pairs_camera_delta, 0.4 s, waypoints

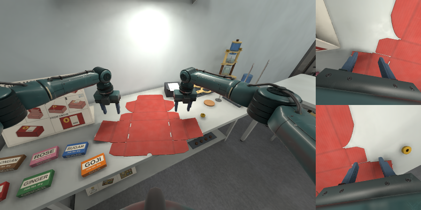R 138 23 656, 0 75 66, 100 -3 3, 60. L -249 35 624, -4 78 62, 100 0 7, 60. Base. Camera 475, 0 -80 -60

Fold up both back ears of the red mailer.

R: position x=-25 y=+32 z=+34 rotation rx=+1.5 ry=-2.3 rz=+2.9 | L: position x=+39 y=+20 z=+48 rotation rx=+1.3 ry=+3.8 rz=-5.0 | base forward=+0 left=+0 turn_left=+0.0
